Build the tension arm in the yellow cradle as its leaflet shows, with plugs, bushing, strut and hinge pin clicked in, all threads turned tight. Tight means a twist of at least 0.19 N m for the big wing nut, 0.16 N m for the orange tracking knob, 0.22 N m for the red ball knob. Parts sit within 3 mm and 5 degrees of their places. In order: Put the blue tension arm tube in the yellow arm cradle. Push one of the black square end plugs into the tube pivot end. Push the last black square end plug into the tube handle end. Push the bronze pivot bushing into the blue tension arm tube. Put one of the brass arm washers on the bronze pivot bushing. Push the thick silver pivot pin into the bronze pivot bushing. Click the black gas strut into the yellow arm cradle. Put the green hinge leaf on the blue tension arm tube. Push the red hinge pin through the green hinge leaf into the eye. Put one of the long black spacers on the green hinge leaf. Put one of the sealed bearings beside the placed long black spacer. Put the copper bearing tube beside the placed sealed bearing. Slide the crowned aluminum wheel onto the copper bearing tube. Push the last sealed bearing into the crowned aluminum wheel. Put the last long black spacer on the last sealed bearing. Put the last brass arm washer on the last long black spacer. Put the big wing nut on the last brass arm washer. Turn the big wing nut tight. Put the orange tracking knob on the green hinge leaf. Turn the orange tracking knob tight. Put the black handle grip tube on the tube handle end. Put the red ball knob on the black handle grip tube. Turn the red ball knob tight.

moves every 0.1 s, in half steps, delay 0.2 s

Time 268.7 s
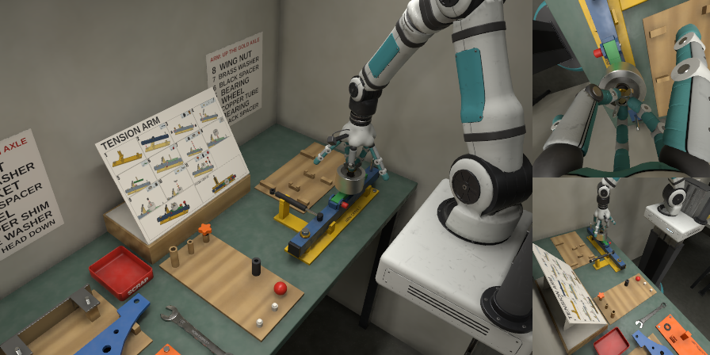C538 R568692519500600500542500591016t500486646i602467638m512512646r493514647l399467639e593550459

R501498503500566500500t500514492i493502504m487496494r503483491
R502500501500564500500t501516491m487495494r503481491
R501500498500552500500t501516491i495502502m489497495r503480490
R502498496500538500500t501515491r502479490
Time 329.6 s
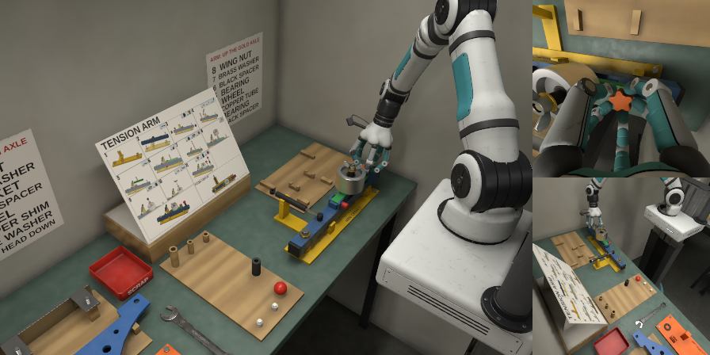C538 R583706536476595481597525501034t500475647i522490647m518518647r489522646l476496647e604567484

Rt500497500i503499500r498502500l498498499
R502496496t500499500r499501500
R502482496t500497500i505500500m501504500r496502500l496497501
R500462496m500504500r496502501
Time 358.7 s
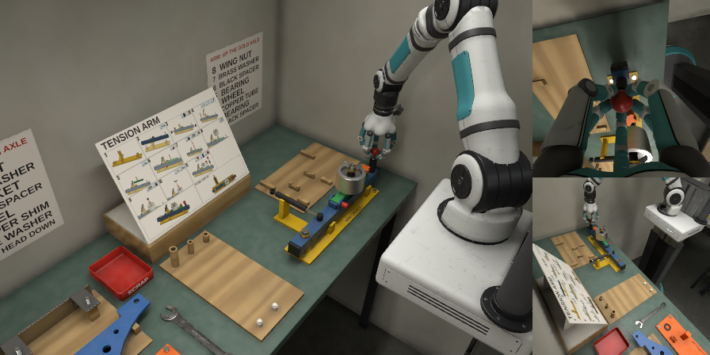C538 R592701549500600500478500402027t500478646i522493646m513517646r488517647l480493646e601564480

R501500498500572500500
R501500498500590500500
R501500498500600500500i471506481r514473481l527511481
R501500498500604500500
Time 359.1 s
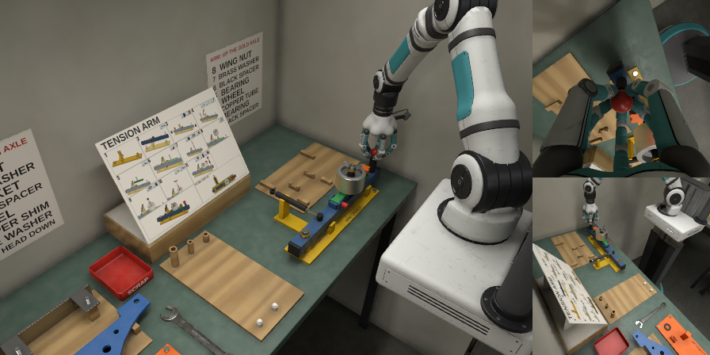C538 R592702549500600500440500420027t500478646i522493646m513517646r488517647l480493646e601564481

R501500498500606500500
R501500498500606500500
R502500496500604500500
R502500496500604500500
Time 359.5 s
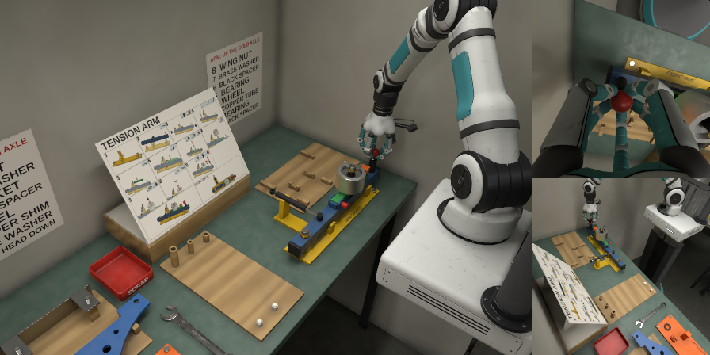C538 R592702549500600500401500487027t500477646i522493646m513517646r488516647l480493646e601564481

R502500496499606502500
R502500496499606502500
R502500496500606500500
R502500496500604500500
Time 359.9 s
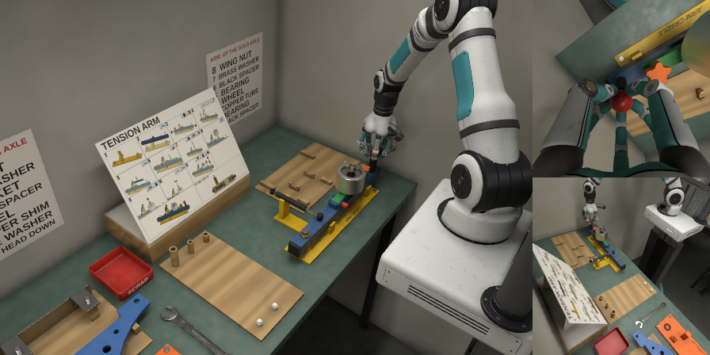C538 R592702550500600500422500563027t500478646i522493646m513517646r488517647l480493646e602564481

R502500496500604500500
R502500496500606500500
R500500496499606502500
R500500496499604502500
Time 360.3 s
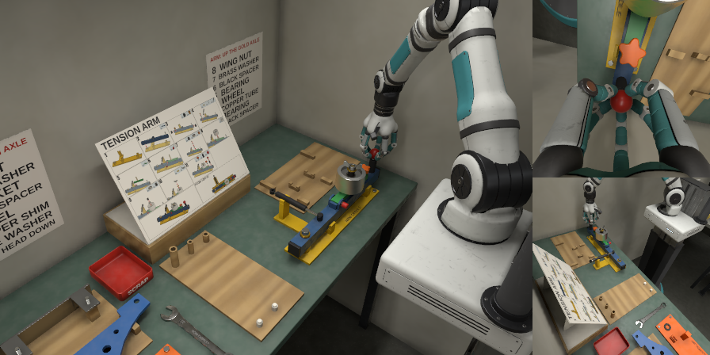C538 R593702549500600500491500600027t500478646i522493646m513517646r488517647l480493646e602564481

R500500496500602500500
R500500496500602500500
R500500496502602501500
R500500496502600501500
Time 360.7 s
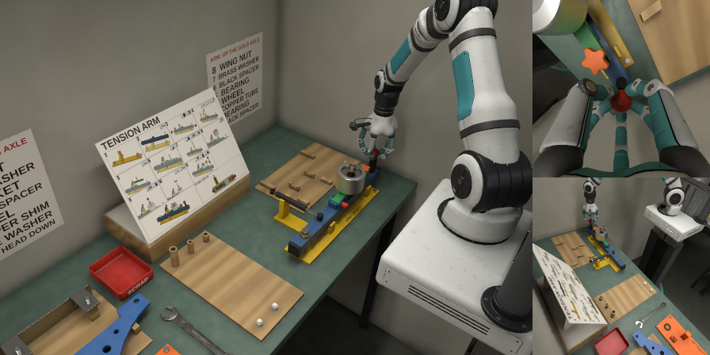C538 R593702549500600500565500576027t500478646i522493646m513517646r488517647l480493646e602564481

R500500496500600500500
R499500497500600500500
R499500497500600500500
R499500497502600501500
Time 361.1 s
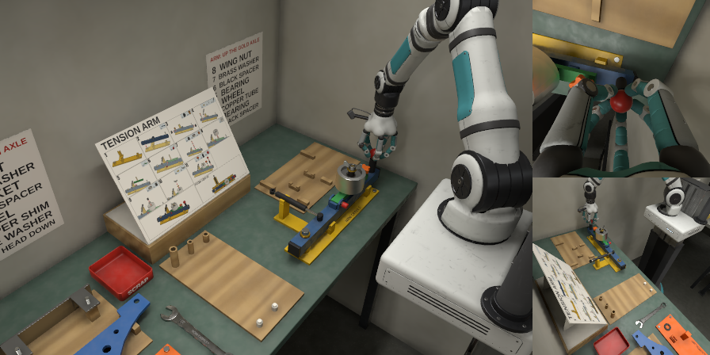C538 R593702549500600500600500509027t500478646i522493646m513517646r488517647l480493646e602564481

R499500497502600501500
R499500497500600500500i472507482l528510481
R499500497500590500500
R499500497500572500500
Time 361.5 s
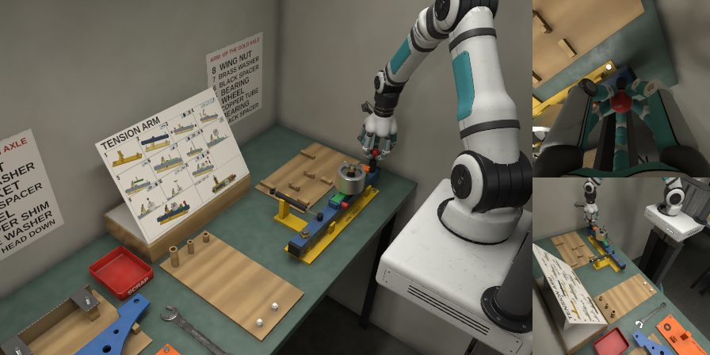C538 R592702549500600500578500437027t500478646i522493646m513517646r488517647l480493646e602564480

R499500497500548500500
R501500498500522500500
hold
hold
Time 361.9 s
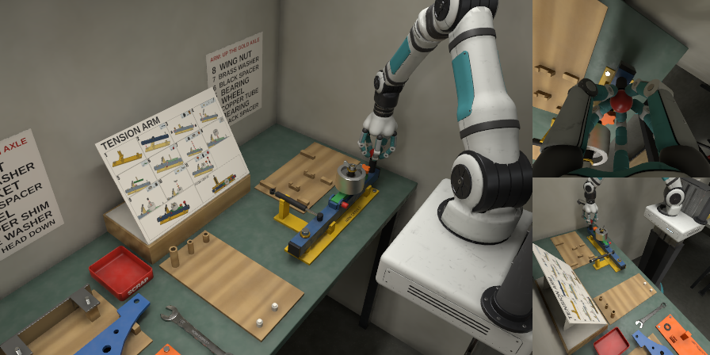C538 R592702549500600500541500409027t500478646i522493646m513517646r488516647l480493646e602564481

Rt500517491i476505486m487482487r512479486l523508485
Rt500507497i490502496m495493496r504491496l509503496
Rt500499500i500500501m500500501r500500501l500500501
Ri501500500m500501500r499500500l499500500
Rm500500499r500500499
Rt500500499i500500499m500500499r500500499l500500499
Rt500498499i502499499m501502499r499502499l498500499
Rt500494500i505498500m503505500r496505500l493498500
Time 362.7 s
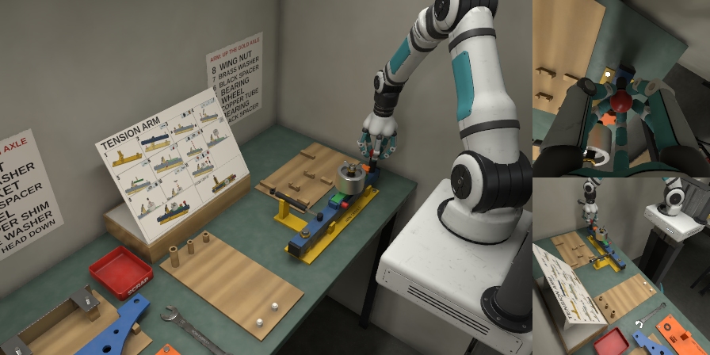C538 R592702549500600500540500408031t500475646i524493646m514519646r487518647l478492647e602564481

Rt500493500i506498500m504506500r494507499l493498500
Rt500497501i503499501m503504501r496505500
R501496498r498502500l498500500
R501494498
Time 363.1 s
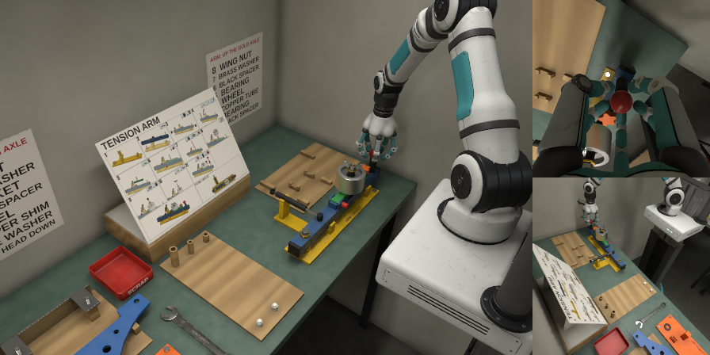C538 R592702549500600500540500408043t500469646i529491646m517524646r483523646l472491646e602564481

R501492498500496500500i499500500
R501494498500474500500
R501496498502448501500
R501498498502422501500
